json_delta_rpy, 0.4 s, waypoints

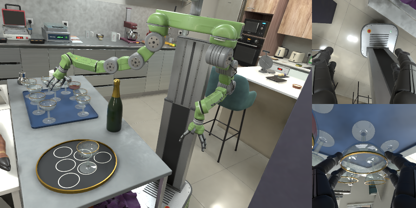R 304 -853 121, 11 -49 -86, 98 22 0, 88, tips 19 -54 147, 18 50 146, -18 49 147, -18 -50 146. L 132 186 5, 0 0 -100, 0 -100 0, 126, tips 18 74 147, 18 -74 147, -18 -74 147, -18 74 147. Base. Camera 1249 435 744, -82 -40 -42, -49 86 14

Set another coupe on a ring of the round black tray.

{"right": {"position": {"x": 0.1, "y": -0.1, "z": 9.5}, "grip": 0.54, "thumb": {"thumb_x": 0.0, "thumb_y": 15.1, "thumb_z": 0.1}, "index": {"index_x": 0.0, "index_y": -22.8, "index_z": -1.1}, "middle": {"middle_x": 0.0, "middle_y": -21.2, "middle_z": -1.0}, "ring": {"ring_x": 0.0, "ring_y": 22.2, "ring_z": -1.1}}, "left": {"position": {"x": 0.2, "y": -0.2, "z": 0.1}}, "base": {"forward": 0.0, "left": -0.1, "turn_left": 0.0}}
